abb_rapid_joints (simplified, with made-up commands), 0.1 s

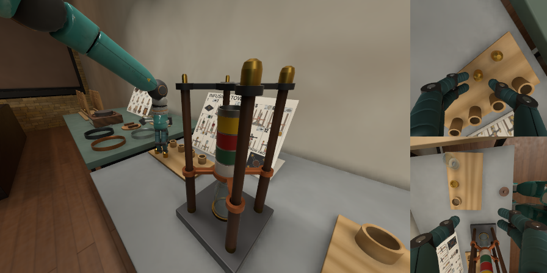R joints 105 55 -73 110 -74 92 80, 399 -99 1065, 1 -1 -100, -100 4 -1, 68, tips 0 -43 145, 12 42 147, -12 42 146. L joints 78 81 -106 71 -67 53 45, 441 550 801, 0 1 -100, 68 73 0, 34, tips 0 26 146, 12 -25 147, -12 -25 147. Torso joints 482. Base. Head 43 23. Camera 176 63 1073, 67 63 -39, 68 -73 0
T_ROB_R: MoveAbsJ [104.6,55.1,-73.0,109.8,-74.3,91.9,80.0], v10, fine, tool0;
T_ROB_R: g_MoveTo 67.7;
T_ROB_R: Set_thumb [0.0,-42.9,145.4];
T_ROB_R: Set_index [11.5,42.1,146.7];
T_ROB_R: Set_middle [-11.5,41.6,146.5];
T_ROB_L: MoveAbsJ [77.8,80.6,-106.3,71.2,-67.0,53.2,45.4], v10, fine, tool0;
T_ROB_L: g_MoveTo 34.3;
T_ROB_L: Set_thumb [0.0,26.4,145.7];
T_ROB_L: Set_index [11.5,-25.1,146.6];
T_ROB_L: Set_middle [-11.5,-24.8,146.7];
Set_torso [481.7];
Set_base [0.0,0.0,0.0];
Set_head [43.1,23.0];

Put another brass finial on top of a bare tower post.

T_ROB_R: g_MoveTo 68.3;
T_ROB_R: Set_thumb [0.0,-43.6,145.3];
T_ROB_R: Set_index [11.5,42.5,146.7];
T_ROB_R: Set_middle [-11.5,41.9,146.5];
T_ROB_L: MoveAbsJ [75.5,78.1,-106.0,68.2,-66.1,52.4,44.3], v150, fine, tool0;
T_ROB_L: Set_thumb [0.0,26.5,145.6];
T_ROB_L: Set_index [11.5,-25.3,146.5];
Set_base [-0.1,-0.1,0.0];
